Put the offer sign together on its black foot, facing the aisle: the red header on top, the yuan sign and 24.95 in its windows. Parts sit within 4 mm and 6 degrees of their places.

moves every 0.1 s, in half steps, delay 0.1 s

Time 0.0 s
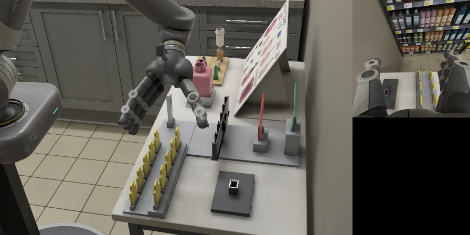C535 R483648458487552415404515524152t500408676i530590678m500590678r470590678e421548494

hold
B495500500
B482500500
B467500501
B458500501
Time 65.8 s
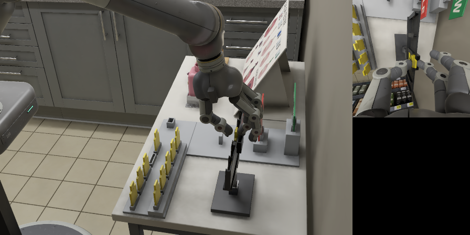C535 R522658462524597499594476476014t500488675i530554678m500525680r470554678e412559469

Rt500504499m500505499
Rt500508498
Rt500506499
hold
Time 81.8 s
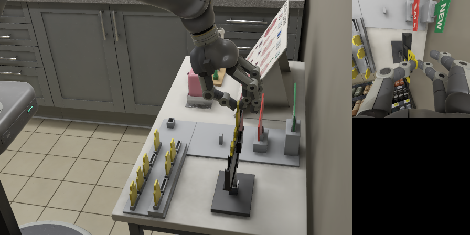C535 R524649474533594494591467477000t500500671i530554678m500522681r470554678e407554475

R500546500500498500500
R500532500
R500516500
R498506501
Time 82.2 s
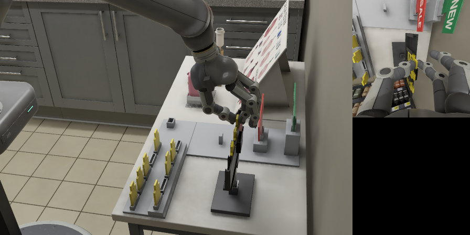C535 R524659474533594495592467478000t500500671i530554678m500522681r470554678e410556474

hold
hold
hold
Rt500488503m500507500
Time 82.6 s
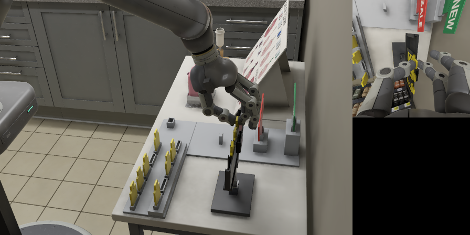C535 R524660474533594495592467478000t500500671i530554678m500522681r470554678e410556474

Rt500483505m500509500
Rt500483504
Rt500493502m500506499
Rt500502499m500502498
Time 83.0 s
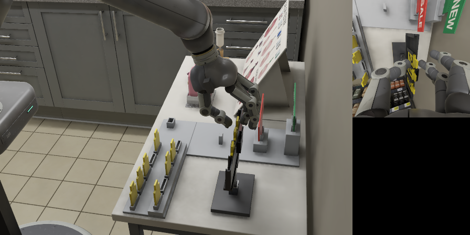C535 R524660474533594495592467478021t500485675i530554678m500529681r470554678e410556474

Rt500506498
Rt500506499
Rm500500499
hold
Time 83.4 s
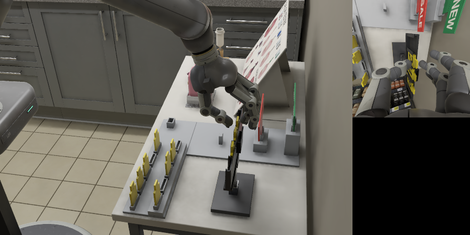C535 R524660474533594495592467478018t500490674i530554678m500530679r470554678e410556474

hold
R488474497
R471454493
R440462487498500501500
R416488482
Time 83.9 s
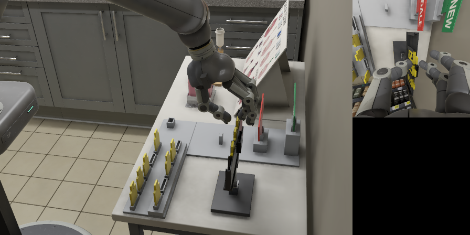C535 R521655473533594495592467478016t500491674i530554678m500530678r470554678e406553474

R406508475
R406520474499500503500
R408530475497502503500
R411536476
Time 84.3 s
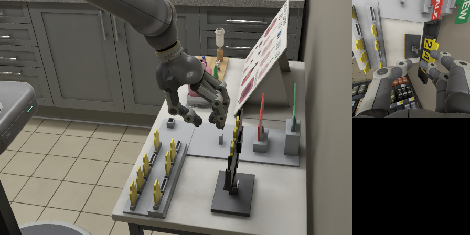C535 R501655468533594493592467478016t500491674i530554678m500530678r470554678e391544476

R411540476498500501500
R412542473496500502500
R413542475
R413540475499500503500
